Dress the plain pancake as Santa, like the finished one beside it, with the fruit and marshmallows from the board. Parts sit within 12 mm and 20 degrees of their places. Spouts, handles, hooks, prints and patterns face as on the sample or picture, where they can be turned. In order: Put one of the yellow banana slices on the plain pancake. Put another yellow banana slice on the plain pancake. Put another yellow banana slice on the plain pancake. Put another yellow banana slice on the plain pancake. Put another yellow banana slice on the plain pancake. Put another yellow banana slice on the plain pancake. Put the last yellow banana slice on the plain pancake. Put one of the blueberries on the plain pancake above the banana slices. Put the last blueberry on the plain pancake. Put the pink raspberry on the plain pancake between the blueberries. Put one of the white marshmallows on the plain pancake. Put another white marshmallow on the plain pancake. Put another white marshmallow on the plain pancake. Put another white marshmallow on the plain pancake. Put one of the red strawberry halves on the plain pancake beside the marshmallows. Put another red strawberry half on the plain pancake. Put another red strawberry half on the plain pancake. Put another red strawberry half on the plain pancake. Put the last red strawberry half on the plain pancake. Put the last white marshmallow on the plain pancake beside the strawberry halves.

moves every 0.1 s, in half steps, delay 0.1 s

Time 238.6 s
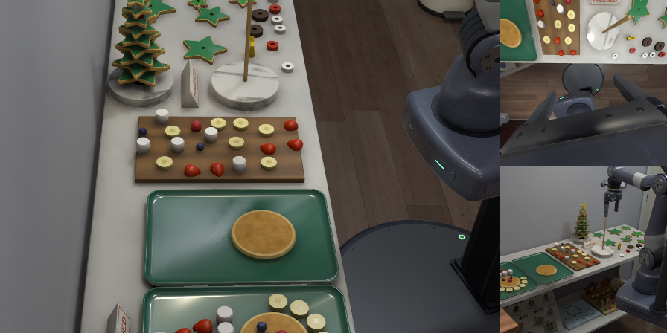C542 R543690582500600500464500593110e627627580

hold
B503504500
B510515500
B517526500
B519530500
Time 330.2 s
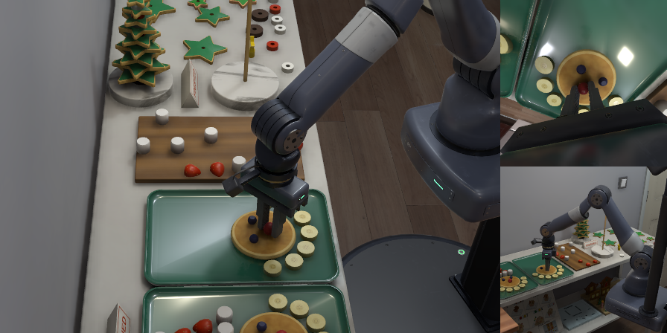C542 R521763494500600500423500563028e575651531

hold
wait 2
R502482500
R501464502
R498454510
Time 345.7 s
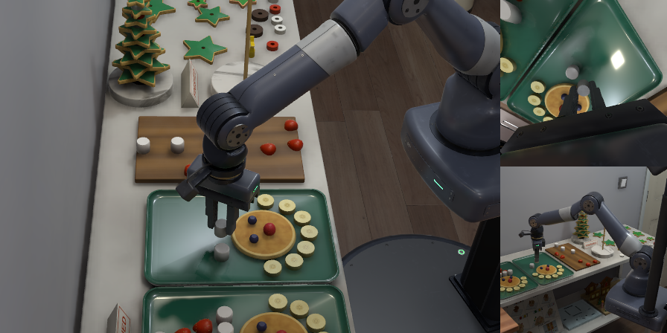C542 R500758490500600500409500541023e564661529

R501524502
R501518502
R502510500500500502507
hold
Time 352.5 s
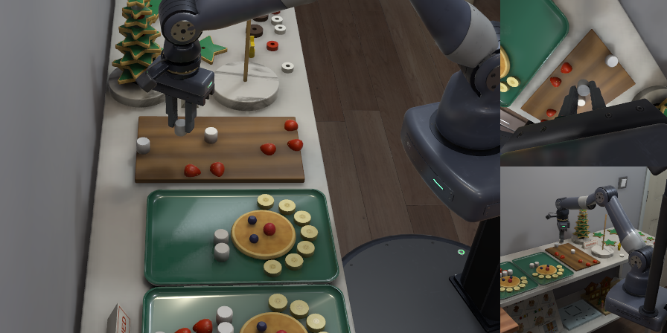C542 R482745539500600500409500541024e559656554

R538494415
R541500411
R539502411
R539528411
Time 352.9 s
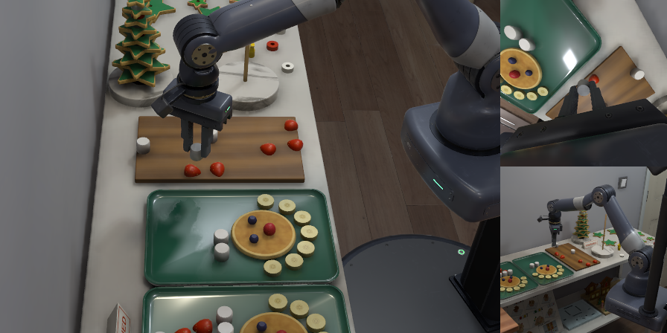C542 R491745519500600500409500541024e564654545

R539552413
R537548419
R532526430
R523514452
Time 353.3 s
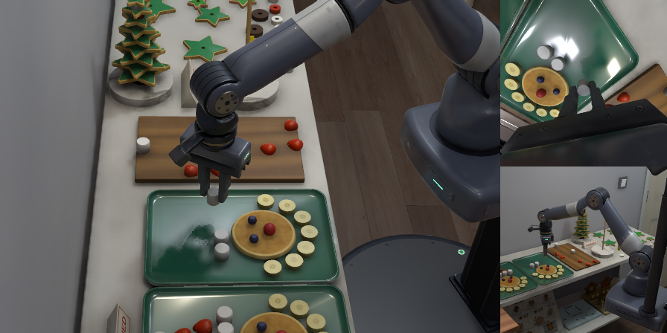C542 R498754501500600500409500541024e565657535

R514512470
R507506487
R505500497500500500500
hold
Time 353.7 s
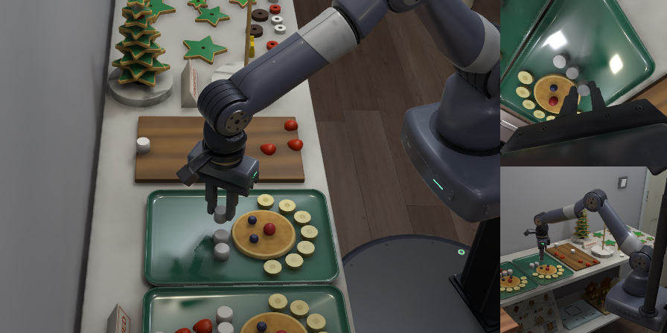C542 R500756497500600500409500542024e565658533

R501498502
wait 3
R501498504
hold
hold
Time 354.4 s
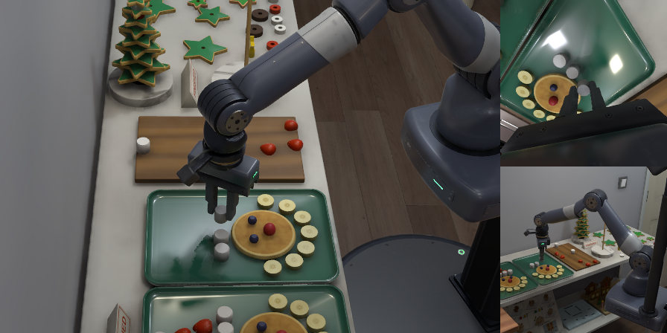C542 R500756497500600500409500541024e565658533

hold
R500510500
R500522500
R501526502
R501524502
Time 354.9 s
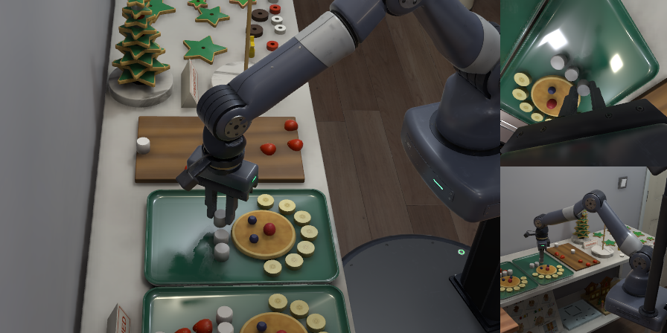C542 R500760497500600500409500541024e564659532

R501518502
R501510502500500500507
hold
hold
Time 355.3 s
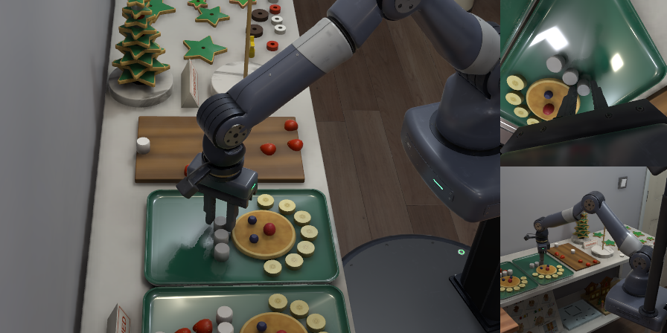C542 R500763497500600500409500541031e563661532

R502498500
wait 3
R501480502
R501462504
R499454510
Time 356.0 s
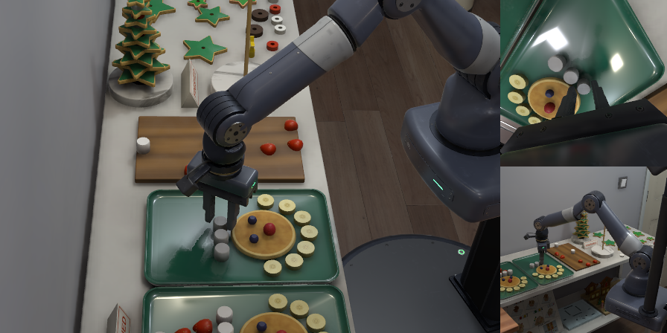C542 R500759497500600500409500541031e564659533

R498454522500500500507
R496462548
R496474573
R493488591
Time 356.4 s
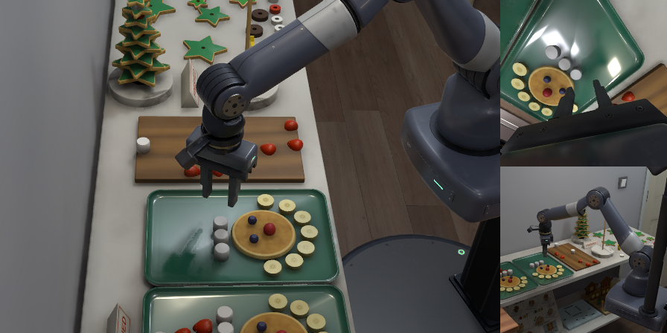C542 R499751507500600500409500541038e566654539

R493494601
R491498607
R491500607
R492504605500500500500
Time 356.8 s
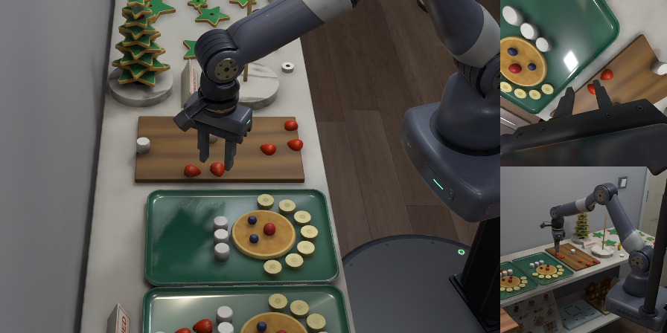C542 R497751530500600500409500541038e566650550

R492510603
R494514597
R495516585
R497514561
